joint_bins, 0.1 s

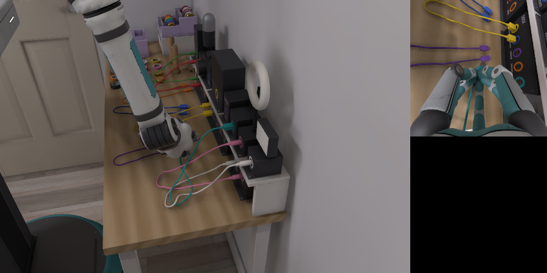R joints 31 72 90 -113 -53 132, 568 -88 59, 28 69 -67, 79 -56 -25, 10, tips 0 -13 145, 11 -4 144, 7 10 144, -6 12 145, -11 -5 144. Torso joints 820. Base. Camera 469 -896 682, 16 78 -60, 97 -22 -2

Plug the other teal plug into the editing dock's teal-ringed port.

127 125 135 142 134 125 0 128 128 128 128 128 128 128 128 128 128 128 128 128 128 128 128 128 128 128
